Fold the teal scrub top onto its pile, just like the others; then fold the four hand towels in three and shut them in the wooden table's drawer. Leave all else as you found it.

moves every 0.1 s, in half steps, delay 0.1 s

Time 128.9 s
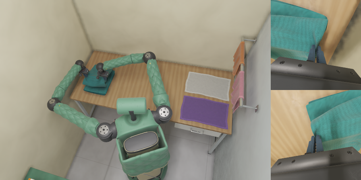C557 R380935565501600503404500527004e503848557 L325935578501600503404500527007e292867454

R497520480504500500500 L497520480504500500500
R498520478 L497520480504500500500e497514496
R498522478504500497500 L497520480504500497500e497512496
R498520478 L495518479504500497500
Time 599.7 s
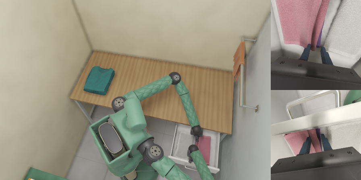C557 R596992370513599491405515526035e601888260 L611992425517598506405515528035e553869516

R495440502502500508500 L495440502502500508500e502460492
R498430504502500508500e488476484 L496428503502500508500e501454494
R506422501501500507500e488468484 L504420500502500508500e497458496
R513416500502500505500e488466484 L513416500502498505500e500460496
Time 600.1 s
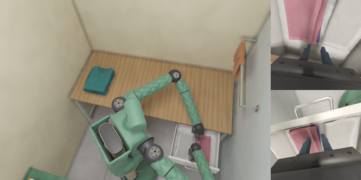C557 R596976371507600493404508526035e598882256 L612976425511599508404508528035e552858516

R521414500502502505500 L521414500502498505500e499464493
R528408499502502505500 L526408498502500505500e500468491
R526420498502500505500 L526418498502500505500e501472489
R520436497 L521436500
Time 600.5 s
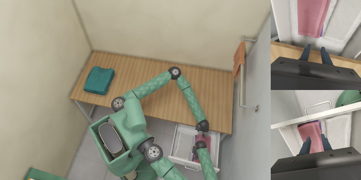C557 R601960370503600494404504527035e594876251 L617960425507599509404505528035e551848515

R512456500499500502500 L514456499
R507472499 L507474499
L502488501
hold
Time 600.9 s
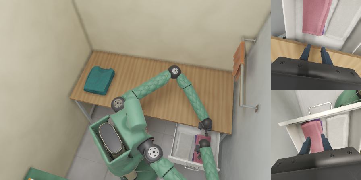C557 R604954370502600494404504527035e593875250 L619954425507599509404504528035e551846515

R497498501
L496496500
hold
hold
L499498502499500502500
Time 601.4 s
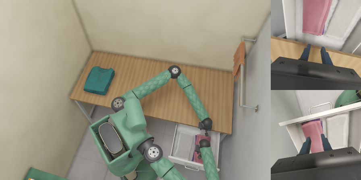C557 R604954370502600494404504527035e593875250 L619954424507599509404504527035e551846515

L501498503497500501500
L502498505494502499500e501510503
L503496506490504497500e495502509
L507496508485504494500e490506518
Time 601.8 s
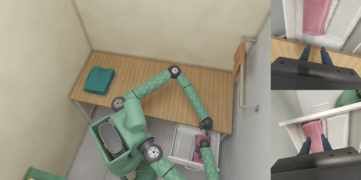C557 R604954370502600494404504527035e594875250 L620954425507600506404505528035e550845517

L510494510481504494500e487514527
L514492512479506493500e484516533
L518490517475506491500e480512537
L521486520471506486500e474514543
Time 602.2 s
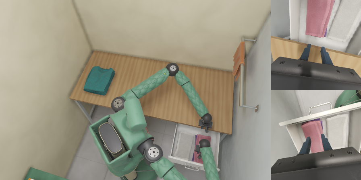C557 R604954370502600494404504527035e594875250 L623953427512599491406514531035e545846525

L525478525468506483500e469512549
L526474528468506480500e464514553
L531468535468506476500e460518556
L533462543468504471500e458522557
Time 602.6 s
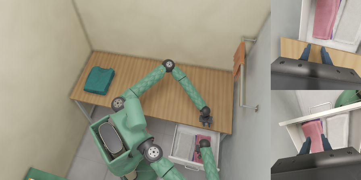C557 R604954370502600494404504527035e593875250 L629949433524592468411534529035e535846537

L536452551468502467500e451520560
L536444559468500462500e446520562
L536438568469498460500e440522563
L532432579471494457500e440526560
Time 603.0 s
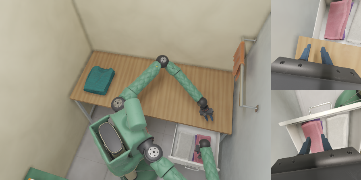C557 R604954370502600494404504527035e593875250 L638937447548569447426565517035e522846551

L530426592476490453500e435528560
L526420603478486449500e431532560
L520416614480484448500e426538560
L512416623485480448500e425542557
